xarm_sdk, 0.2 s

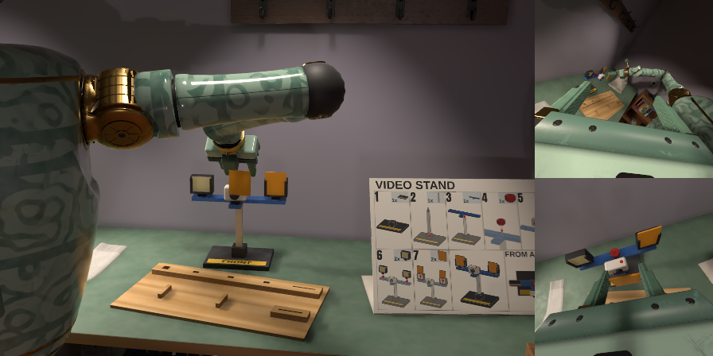R 433 -474 272, 67 -25 -70, -35 -94 0, 51. L 406 82 486, 3 -99 -10, -92 -7 39, 110. Camera -889 -308 626, 95 -17 -27, -17 -99 1
right.set_servo_cartesian([433.0, -474.3, 272.0, -179.6, -45.9, -20.9])
right.set_gripper_position(393)
left.set_servo_cartesian([406.4, 82.3, 486.5, 104.0, -66.6, -11.0])
left.set_gripper_position(850)

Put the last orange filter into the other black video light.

right.set_servo_cartesian([464.4, -439.3, 297.4, -180.0, -47.0, -18.6])
right.set_gripper_position(316)
left.set_servo_cartesian([406.6, 82.3, 486.4, 104.0, -66.6, -10.9])
